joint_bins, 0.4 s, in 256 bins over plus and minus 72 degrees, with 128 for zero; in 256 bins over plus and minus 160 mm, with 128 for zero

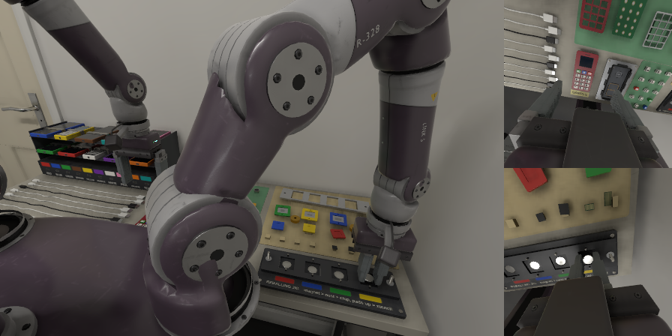R joints 52 28 19 115 1 18 -52, 263 -450 30, 0 0 -100, -3 -100 0, 19. L joints -20 3 20 121 0 35 19, 332 92 144, 0 0 -100, 0 -100 0, 94. Torso joints 657. Base. Camera -127 -286 438, 88 19 -44, 22 -98 1

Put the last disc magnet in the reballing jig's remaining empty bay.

128 129 128 127 129 128 127 44 128 128 128 128 128 128 128 255 128 128 128 128
